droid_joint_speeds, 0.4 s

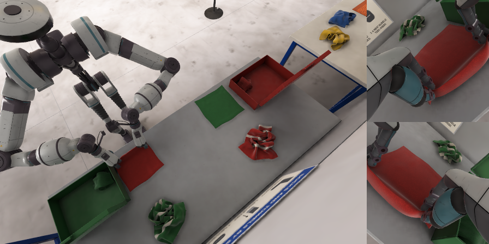R joints 68 52 -72 125 30 -72 61, 592 -119 866, -3 0 -100, 98 22 -3, 0, tips 22 44 154, 31 64 155, 6 66 155. L joints 63 45 -66 124 26 -78 58, 592 76 868, -1 1 -100, -97 23 1, 0, tips 22 -43 154, 31 -63 155, 6 -61 153. Torso joints 500. Base. Camera 1099 145 1988, -38 20 -90, 59 80 -7

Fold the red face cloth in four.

[0.12, -0.05, 0.06, -0.07, 0.23, -0.11, -0.10, 1.00, 0.000, 0.000, 0.000, 0.001, 0.002, 0.002, 0.000, 0.000, 0.000, 0.12, -0.05, 0.06, -0.07, 0.22, -0.12, -0.08, 1.00, 0.000, 0.000, 0.000, 0.000, 0.000, 0.000, 0.000, 0.000, 0.000, 0.000, 0.000, 0.000, 0.000]
